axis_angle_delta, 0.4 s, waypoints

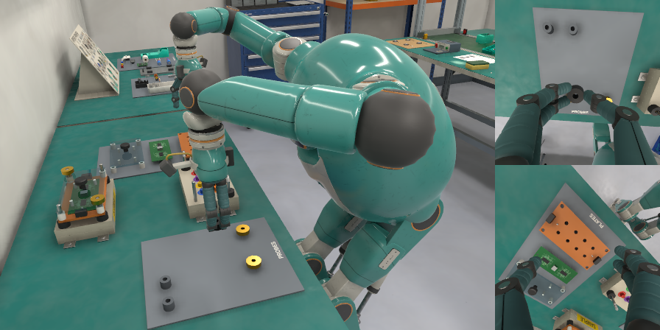R 390 -292 940, 0 0 -100, -71 71 0, 110, tips 0 -64 146, 12 63 147, -12 63 147. L 435 280 921, 1 3 -100, 1 -100 -3, 17, tips 0 17 145, 12 -17 146, -12 -18 147. Base. Camera 520 891 1347, -21 -86 -46, -96 26 -5

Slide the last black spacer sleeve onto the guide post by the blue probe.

right position: 0.0 0.0 0.0; gripper: 11.0; thumb: 0.0 0.0 0.0; index: 0.0 0.0 0.0; middle: 0.0 0.0 0.0
left position: 1.0 -14.5 0.7; rotation: -0.33 0.94 0.01 0.2; gripper: 0.2; thumb: 0.0 -0.7 -0.2; index: 0.0 0.4 -0.1; middle: 0.0 0.6 -0.2
